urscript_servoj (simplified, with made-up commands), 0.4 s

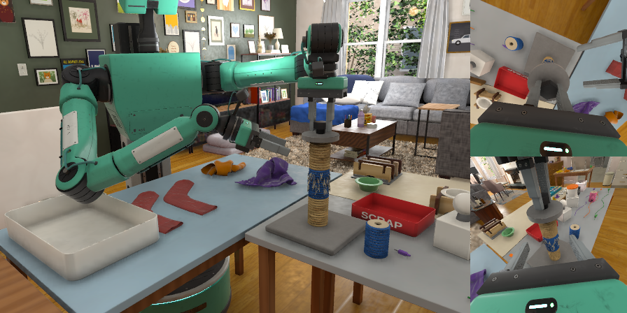R joints 53 12 -52 96 -133 49 6, 666 139 878, 49 79 -38, 85 -53 0, 84. L joints 96 31 -83 70 -88 101 -20, 716 218 929, 0 -1 -100, -87 -50 0, 30. Torso joints 467. Base. Camera 1381 -404 1098, -84 47 -26, 50 87 -3
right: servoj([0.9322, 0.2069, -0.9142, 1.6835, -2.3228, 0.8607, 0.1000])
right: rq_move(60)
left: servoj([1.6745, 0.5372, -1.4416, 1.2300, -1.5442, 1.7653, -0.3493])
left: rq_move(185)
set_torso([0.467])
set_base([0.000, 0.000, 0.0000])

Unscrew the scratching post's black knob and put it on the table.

left: servoj([1.6763, 0.5332, -1.4453, 1.2266, -1.5497, 1.7709, 0.5181])
left: rq_move(207)
set_base([0.000, 0.000, -0.0004])
